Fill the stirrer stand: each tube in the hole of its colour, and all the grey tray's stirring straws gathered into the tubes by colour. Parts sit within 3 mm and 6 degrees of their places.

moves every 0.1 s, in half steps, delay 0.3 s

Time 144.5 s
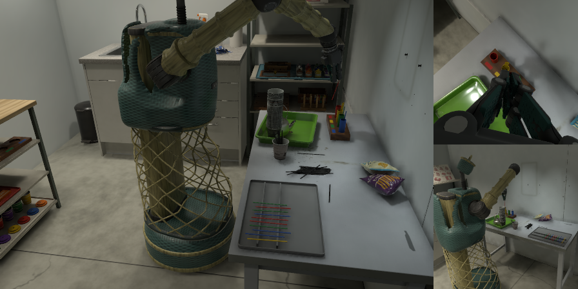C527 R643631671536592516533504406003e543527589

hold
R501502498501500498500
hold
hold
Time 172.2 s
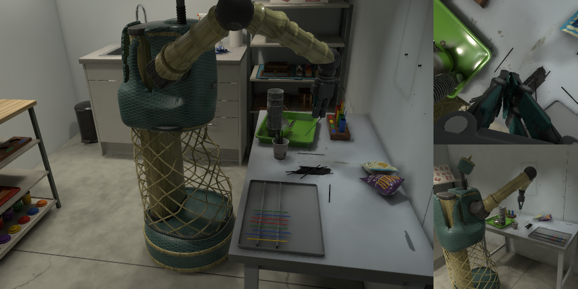C527 R604646597496599510517510402003e514535536

R561480591504492476500e536486553
R561480591503492473500e534486554
R564480588504492472500e533486556
R568480583504492472500e532486560
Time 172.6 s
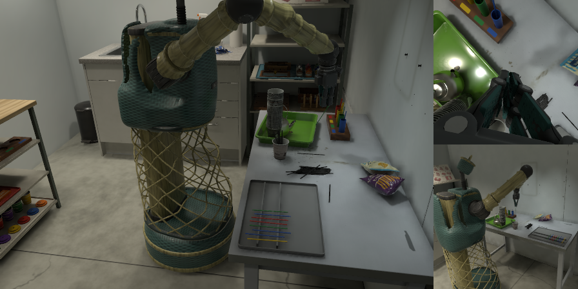C527 R618641620513598512525509404003e524530550

R566484572504492470500e526488554
R560488559504492470500e521488548
R551492541504492472500e516488539
R541496527502494475500e510490531
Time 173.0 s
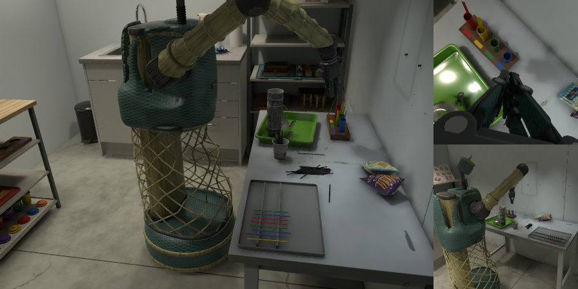C527 R630637636529594515531505405003e530528560

R525500513501496485500e504494518
R509500503e502498507
Re499498502
hold
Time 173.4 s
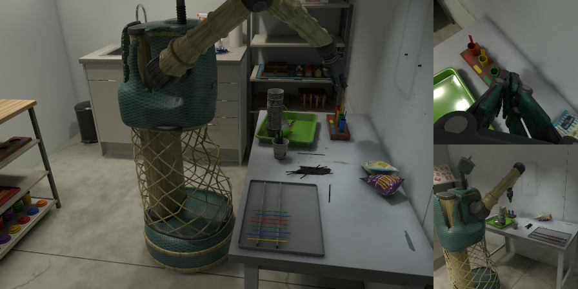C527 R641635646546587519537501407003e533526568

R502502501
R505508510
R510518525
R515526537
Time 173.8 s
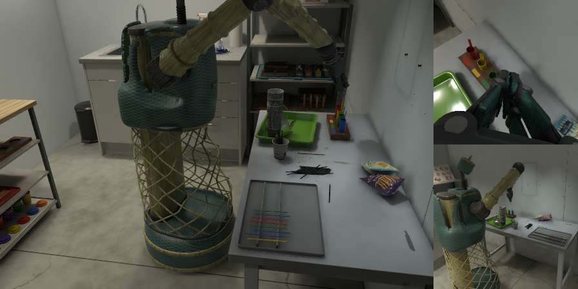C527 R642635646548586520538500407003e534526570

R515532541
R510538531e527512539
R506544519e523514531
R503552510e522516527
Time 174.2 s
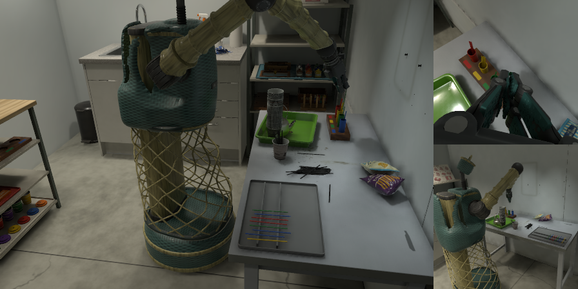C527 R644638651548586519538500407003e537527574

R501558503e522516522
R499566502e523518525
R498570499e524520529
R500566500e523520531
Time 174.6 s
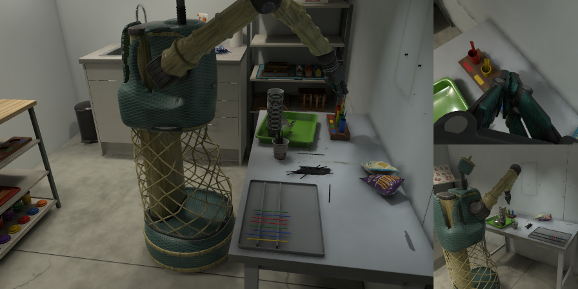C527 R646649656548586519538500407003e544531583

R501556498e520518528
R499534497e511510517
Re504502506
hold
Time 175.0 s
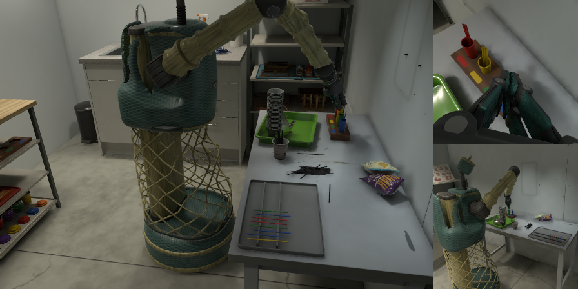C527 R646664656548585519538500407003e548535589

hold
hold
hold
R500500500500500500505
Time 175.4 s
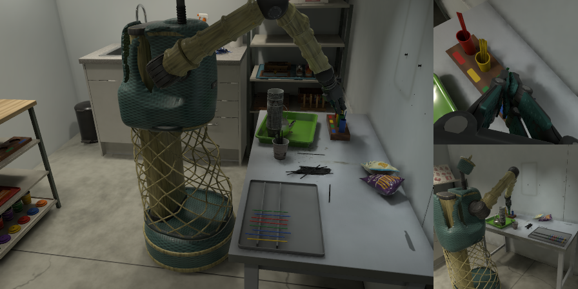C527 R646666655548585519538500407003e549535589

hold
hold
hold
R496490499
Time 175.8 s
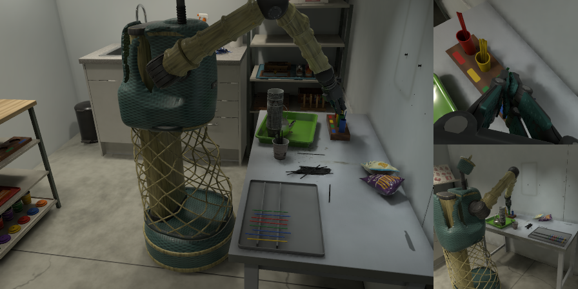C527 R646666655548585519538500407003e549535589

R489474496e484482490
R484466490499502504500e483488471
R481474483497504514500
R478484471498506525500
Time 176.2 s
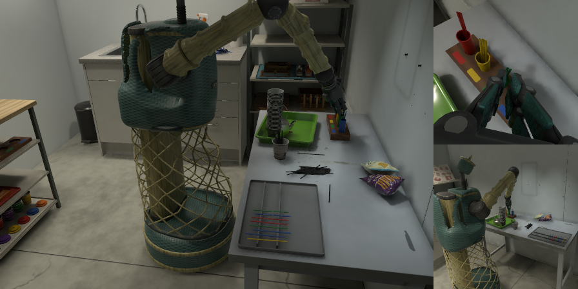C527 R646665655548585519538500407011e548534589

R472492458496508528500
R464494441496508528500e484524431
R453496422496508528500e476522424
R450502408496508528500e470518422
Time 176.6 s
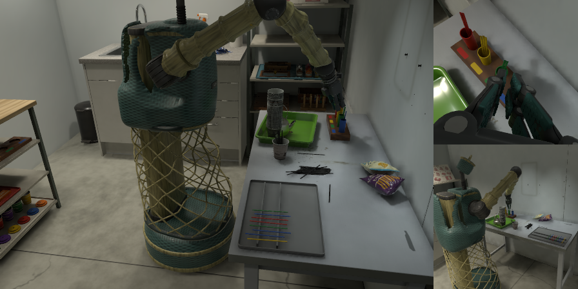C527 R641660650538591516534503406011e545537576

R449504404497508527500e468516427
R449506404498506525500e466514433
R447508399498506525500e462512434
R449508397496506522500e462512438
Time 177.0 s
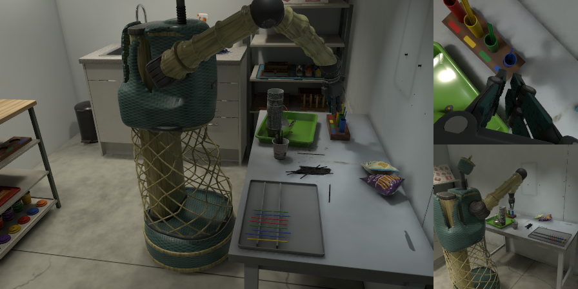C527 R632660636522597513528506404011e541540564

R450510395496506522500e463512442
R448512399496506522500e464512447
R450512400495506520500e463512449
R450512400495506520500e463512453
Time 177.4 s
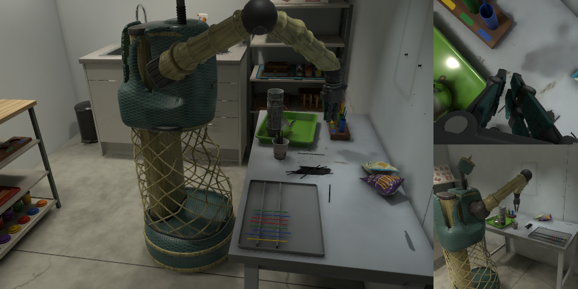C527 R621661614506599511523509403011e533542550

R449512397497506520500e463512455
R451512398497506520500e464512458
R449514397495506520500e465514460
R450514400496504518500e466514463
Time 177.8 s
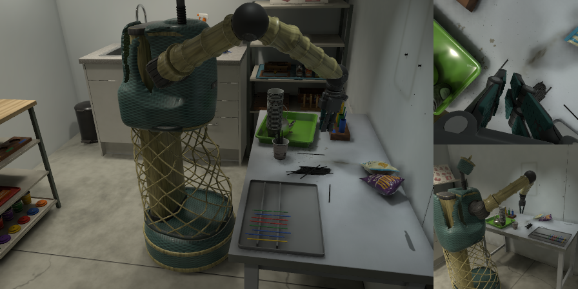C527 R610663593492599509517510402011e524545538

R450516400496504518500e468514465
R451514398497506520500e471516469
R450516400497506520500e472516471
R451516398495506520500e473516474
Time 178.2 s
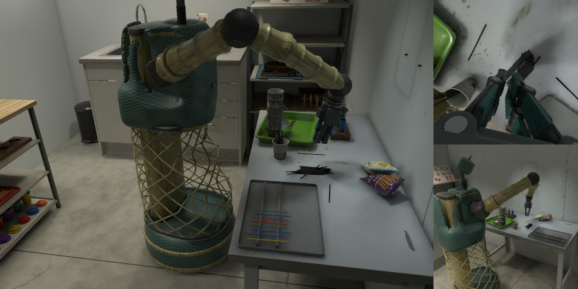C527 R598666569477597508511511401011e514548527

R448516399495504520500e477518475
R448516399495504520500e480518478
R450516400495506520500e484520480
R450516400495506521500e487520483
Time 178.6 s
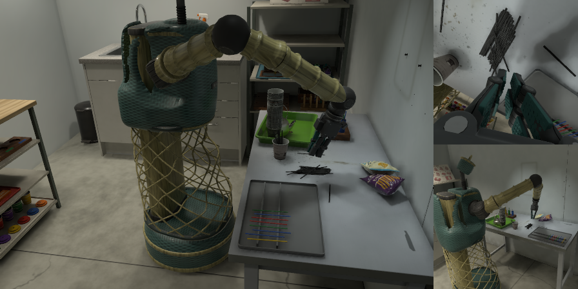C527 R588669550466594508506511401011e509551522

R450516400496506522500e493522485
R450520402496506524500e498526489
R448520401495506526500e503530491
R449520404494506528500e509534493
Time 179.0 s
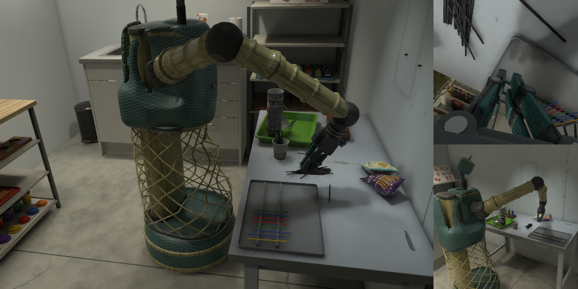C527 R576673526451587508500509400011e504557516

R451520411494508528500e517538495
R455518423494508528500e523538500
R462516440494506530500e530538506
R472514458494506528500
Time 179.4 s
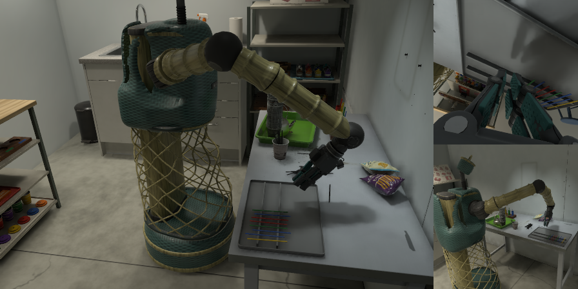C527 R566676507438578510494508400011e504562514

R481512476493506525500
R488508487496504518500
hold
hold
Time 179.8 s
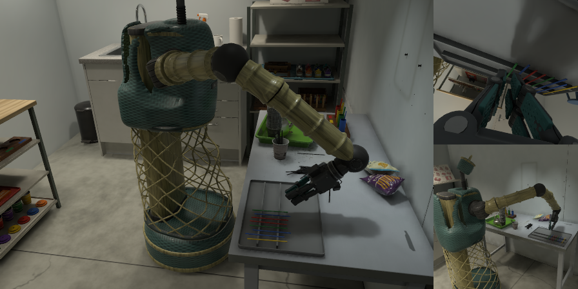C527 R558680494424564512487503401011e509571514

R501498503
hold
R495508502499500502500
R484522503
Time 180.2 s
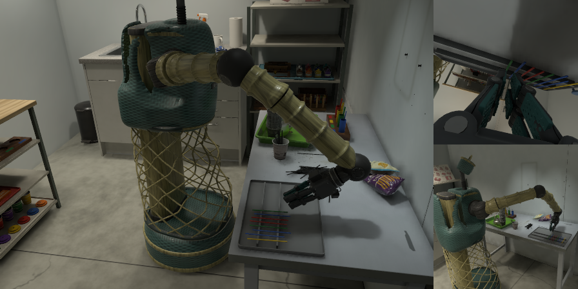C527 R556681492419558513485501401011e513574516

R480532503
R484532503
R490524505
R495512502
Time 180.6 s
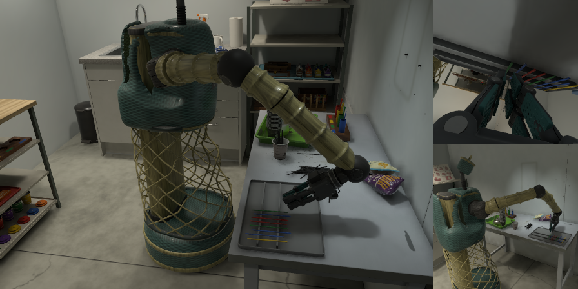C527 R554684493419557513485500401011e513575515

hold
hold
hold
R499498502500500500496
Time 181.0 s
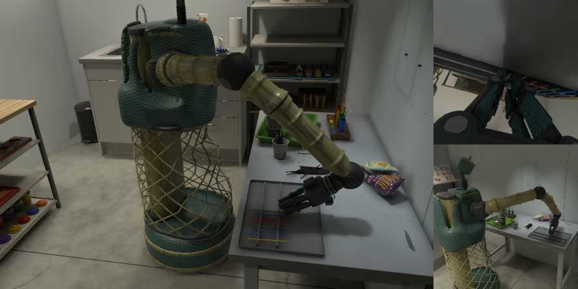C527 R552689493419557513485500401011e513577515

hold
hold
hold
hold
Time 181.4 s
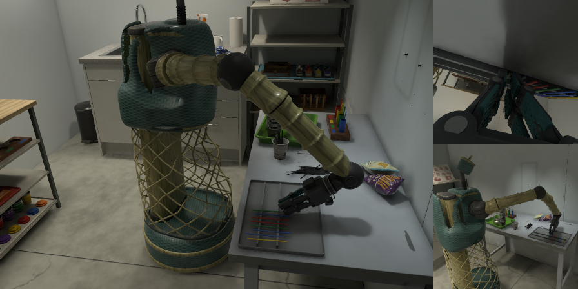C527 R552689493419557513485500401004e513577515

hold
R500482500e489490496
R501466503499498497500e483478494
R504462508500496487500
R509464518503494480500
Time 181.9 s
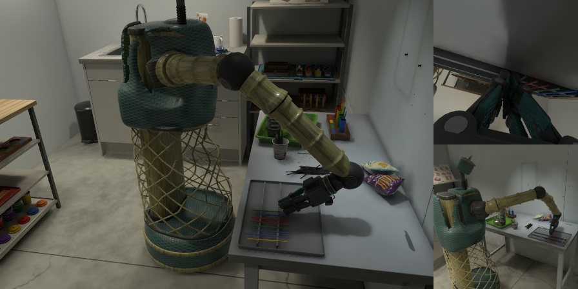C527 R552688493419557513485500401003e513577515

R518462534503492473500
R526460552504492470500
R533456569504492470500e453446494
R539454583504492472500e461454497
